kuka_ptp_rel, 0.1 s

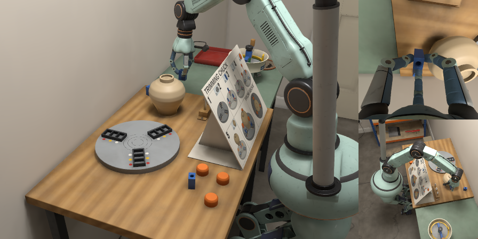R joints 30 29 83 12 60 -101, 480 -253 135, 4 8 -100, 41 91 9, 20, tips 0 -18 147, 16 10 146, -15 9 145. Torso joints 198. Base. Camera -48 1036 766, 33 -78 -53, -92 -39 0

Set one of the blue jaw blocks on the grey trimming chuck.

PTP_REL {A1 -0.72, A2 -3.44, A3 3.42, A4 0.02, A5 -0.56, A6 2.05}
GRIP(5.0)
SET_thumb({thumb_x 0.0, thumb_y 2.0, thumb_z -1.0})
SET_index({index_x -1.0, index_y -1.2, index_z -1.1})
SET_middle({middle_x 1.1, middle_y -1.2, middle_z -1.1})
